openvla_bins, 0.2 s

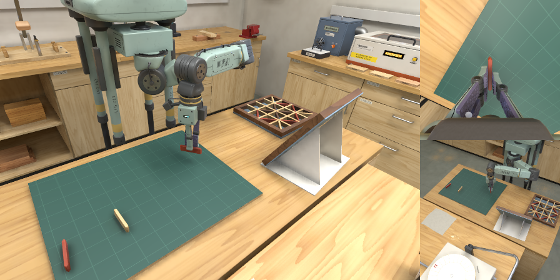R -63 12 822, -4 84 54, -24 52 -82, 7. Base. Camera 548, 4 -84 -55

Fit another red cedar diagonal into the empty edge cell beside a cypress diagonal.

151 112 155 128 127 126 1 128 128 128
